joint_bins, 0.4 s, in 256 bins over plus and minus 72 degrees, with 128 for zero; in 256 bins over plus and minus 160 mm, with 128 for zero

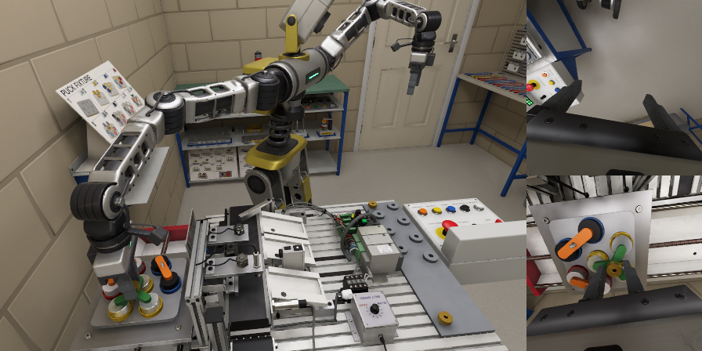R joints 80 113 -97 51 -76 80 -107, 66 -767 992, 0 0 -100, 68 -73 0, 32. L joints -32 134 43 109 -55 81 -137, 397 244 1162, 0 0 -100, 0 100 0, 110. Torso joints 477. Base. Camera 512 -958 1485, -46 71 -53, 85 52 -4

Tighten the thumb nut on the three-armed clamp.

133 129 128 129 123 130 44 34 128 128 128 128 128 128 128 255 127 128 128 128
